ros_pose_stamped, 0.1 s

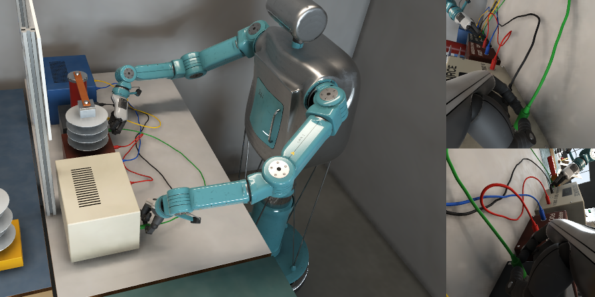R 632 -256 46, 48 -1 -88, 3 100 0, 2, tips 18 34 106, 19 57 107, 6 45 63. L 645 248 43, 45 3 -89, 4 100 5, 2, tips 18 -34 107, 19 -57 108, 6 -45 65. Base. Camera 947 1226 1158, -38 -70 -61, -91 39 13
right_pose: {position: {x: 0.6321, y: -0.2557, z: 0.0458}, orientation: {x: 0.014, y: 0.969, z: -0.003, w: 0.247}}
right_gripper: {position: 0.0023}
right_thumb: {thumb_x: 0.0182, thumb_y: 0.0338, thumb_z: 0.1064}
right_index: {index_x: 0.0194, index_y: 0.0572, index_z: 0.1074}
right_middle: {middle_x: 0.0064, middle_y: 0.0451, middle_z: 0.0628}
left_pose: {position: {x: 0.6448, y: 0.2478, z: 0.0432}, orientation: {x: 0.025, y: 0.973, z: 0.020, w: 0.230}}
left_gripper: {position: 0.0021}
left_thumb: {thumb_x: 0.0183, thumb_y: -0.0336, thumb_z: 0.1065}
left_index: {index_x: 0.0190, index_y: -0.0568, index_z: 0.1078}
left_middle: {middle_x: 0.0065, middle_y: -0.0447, middle_z: 0.0646}
base: {forward: 0.0000, left: 0.0000, turn_left: 0.000}

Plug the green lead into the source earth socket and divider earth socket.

right_pose: {position: {x: 0.6341, y: -0.2567, z: 0.0458}, orientation: {x: 0.015, y: 0.969, z: -0.003, w: 0.247}}
right_gripper: {position: 0.0000}
right_thumb: {thumb_x: 0.0182, thumb_y: 0.0405, thumb_z: 0.1031}
right_index: {index_x: 0.0199, index_y: 0.0501, index_z: 0.1035}
right_middle: {middle_x: 0.0064, middle_y: 0.0451, middle_z: 0.0627}
left_pose: {position: {x: 0.6459, y: 0.2480, z: 0.0432}, orientation: {x: 0.024, y: 0.973, z: 0.021, w: 0.230}}
left_gripper: {position: 0.0000}
left_thumb: {thumb_x: 0.0183, thumb_y: -0.0376, thumb_z: 0.1045}
left_index: {index_x: 0.0200, index_y: -0.0498, index_z: 0.1038}
left_middle: {middle_x: 0.0065, middle_y: -0.0447, middle_z: 0.0641}
base: {forward: -0.0002, left: -0.0002, turn_left: 0.000}
